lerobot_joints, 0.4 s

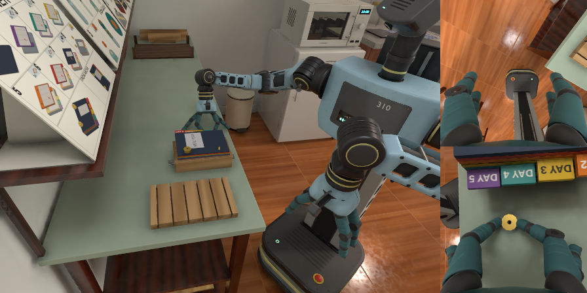R joints -33 50 48 105 -95 96 -159, 332 -482 809, 23 37 -90, 85 -53 0, 21, tips 19 -25 134, 19 12 129, -19 94 113, -19 -95 113. L joints 99 30 -82 87 -83 103 -32, 500 114 982, 0 0 -100, 0 -100 0, 112, tips 19 66 131, 19 -66 131, -19 -66 131, -19 66 131. Torso joints 602. Base. Camera 900 213 1449, -53 -57 -62, -76 65 6
{"right_j1.pos": -33.4, "right_j2.pos": 50.2, "right_j3.pos": 48.1, "right_j4.pos": 105.0, "right_j5.pos": -95.0, "right_j6.pos": 95.7, "right_j7.pos": -159.2, "right_grip.pos": 19, "right_thumb_x.pos": 19.4, "right_thumb_y.pos": -25.4, "right_thumb_z.pos": 134.0, "right_index_x.pos": 18.6, "right_index_y.pos": 11.8, "right_index_z.pos": 128.8, "right_middle_x.pos": -18.6, "right_middle_y.pos": 93.8, "right_middle_z.pos": 113.3, "right_ring_x.pos": -18.6, "right_ring_y.pos": -94.6, "right_ring_z.pos": 112.9, "left_j1.pos": 98.6, "left_j2.pos": 30.2, "left_j3.pos": -81.7, "left_j4.pos": 86.7, "left_j5.pos": -83.2, "left_j6.pos": 103.0, "left_j7.pos": -32.2, "left_grip.pos": 100, "left_thumb_x.pos": 18.6, "left_thumb_y.pos": 66.1, "left_thumb_z.pos": 131.0, "left_index_x.pos": 18.6, "left_index_y.pos": -66.1, "left_index_z.pos": 131.0, "left_middle_x.pos": -18.6, "left_middle_y.pos": -66.1, "left_middle_z.pos": 131.0, "left_ring_x.pos": -18.6, "left_ring_y.pos": 66.2, "left_ring_z.pos": 131.0, "t1.pos": 602.2, "forward.pos": 0.0, "left.pos": 0.0, "turn_left.pos": 0.0}

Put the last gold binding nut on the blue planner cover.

{"right_j1.pos": -33.5, "right_j2.pos": 50.2, "right_j3.pos": 48.1, "right_j4.pos": 104.7, "right_j5.pos": -95.3, "right_j6.pos": 95.6, "right_j7.pos": -159.6, "right_grip.pos": 6, "right_thumb_x.pos": 18.3, "right_thumb_y.pos": -22.4, "right_thumb_z.pos": 133.0, "right_index_x.pos": 19.6, "right_index_y.pos": 7.2, "right_index_z.pos": 126.9, "right_middle_x.pos": -18.6, "right_middle_y.pos": 94.3, "right_middle_z.pos": 112.7, "right_ring_x.pos": -18.6, "right_ring_y.pos": -94.5, "right_ring_z.pos": 113.4, "left_j1.pos": 98.6, "left_j2.pos": 30.1, "left_j3.pos": -81.7, "left_j4.pos": 86.6, "left_j5.pos": -83.2, "left_j6.pos": 103.0, "left_j7.pos": -32.2, "left_grip.pos": 100, "left_thumb_x.pos": 18.6, "left_thumb_y.pos": 66.1, "left_thumb_z.pos": 131.0, "left_index_x.pos": 18.6, "left_index_y.pos": -66.1, "left_index_z.pos": 131.0, "left_middle_x.pos": -18.6, "left_middle_y.pos": -66.1, "left_middle_z.pos": 131.0, "left_ring_x.pos": -18.6, "left_ring_y.pos": 66.2, "left_ring_z.pos": 131.0, "t1.pos": 602.1, "forward.pos": 0.1, "left.pos": 0.0, "turn_left.pos": 0.0}
